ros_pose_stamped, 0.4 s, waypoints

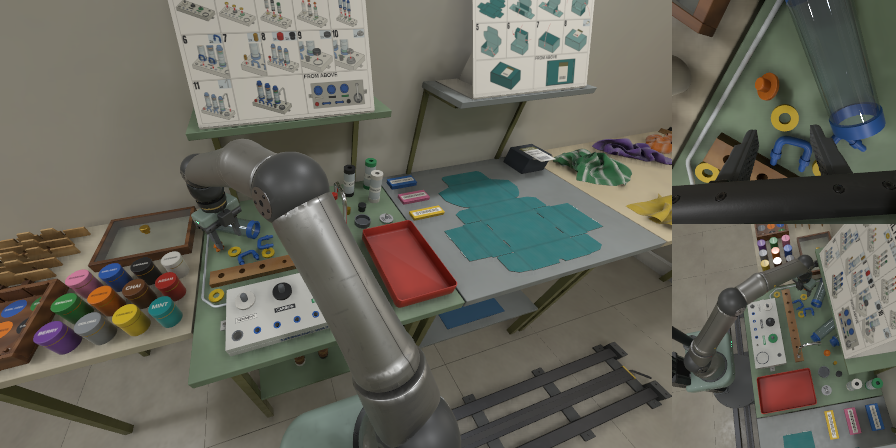R 586 286 66, 0 0 -100, 64 -77 0, 54. Base. Camera 12 127 603, 70 -20 -69, -28 -96 0
pose: {position: {x: 0.5861, y: 0.2856, z: 0.0657}, orientation: {x: 0.939, y: 0.343, z: -0.001, w: 0.001}}
gripper: {position: 0.0537}
base: {forward: 0.0000, left: 0.0000, turn_left: 0.000}

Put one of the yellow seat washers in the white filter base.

pose: {position: {x: 0.5861, y: 0.2843, z: 0.0127}, orientation: {x: 0.938, y: 0.346, z: 0.000, w: -0.002}}
base: {forward: 0.0000, left: -0.0001, turn_left: 0.000}
